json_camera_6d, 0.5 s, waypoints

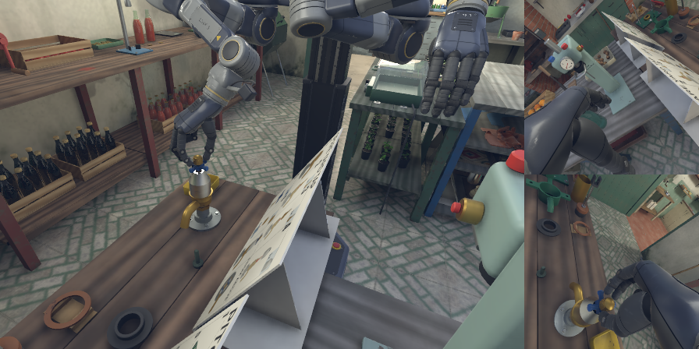R -149 -40 680, -4 82 56, -89 23 -40, 26, tips 15 26 124, 24 67 125, 6 68 125, -10 41 62, -22 40 56. L 301 -140 533, -4 83 56, 41 -50 76, 96, tips 15 12 123, 21 -106 124, 4 -106 125, -13 -107 122, -28 -104 102. Base. Camera 546, 4 -83 -56
{"right": {"position": [-0.149, -0.040, 0.680], "rotation": [0.455, 0.518, -0.725, -0.890, 0.228, -0.395], "gripper": 0.026, "thumb": [0.015, 0.026, 0.124], "index": [0.024, 0.067, 0.125], "middle": [0.006, 0.068, 0.125], "ring": [-0.010, 0.041, 0.062], "little": [-0.022, 0.040, 0.056]}, "left": {"position": [0.301, -0.140, 0.533], "rotation": [-0.913, -0.255, 0.319, 0.407, -0.501, 0.764], "gripper": 0.096, "thumb": [0.015, 0.012, 0.123], "index": [0.021, -0.106, 0.124], "middle": [0.004, -0.106, 0.125], "ring": [-0.013, -0.107, 0.122], "little": [-0.028, -0.104, 0.102]}, "base": [0.000, 0.000, 0.000]}

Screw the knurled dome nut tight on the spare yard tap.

{"right": {"position": [-0.149, -0.041, 0.680], "rotation": [0.988, 0.111, -0.104, -0.148, 0.550, -0.822], "gripper": 0.026, "thumb": [0.015, 0.026, 0.124], "index": [0.024, 0.067, 0.125], "middle": [0.006, 0.067, 0.125], "ring": [-0.010, 0.041, 0.066], "little": [-0.022, 0.040, 0.059]}, "left": {"position": [0.301, -0.140, 0.533], "rotation": [-0.913, -0.254, 0.320, 0.407, -0.501, 0.763], "gripper": 0.096, "thumb": [0.015, 0.012, 0.123], "index": [0.021, -0.106, 0.124], "middle": [0.004, -0.106, 0.125], "ring": [-0.013, -0.107, 0.122], "little": [-0.028, -0.104, 0.102]}, "base": [0.000, 0.000, 0.000]}
